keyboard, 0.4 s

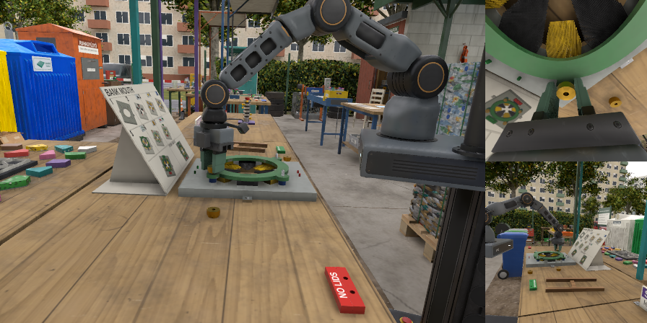R -71 233 810, -1 100 -1, 78 0 -63, 29. Base. Camera 302, 1 26 97, 100 -3 0

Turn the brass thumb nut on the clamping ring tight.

> e19 z15
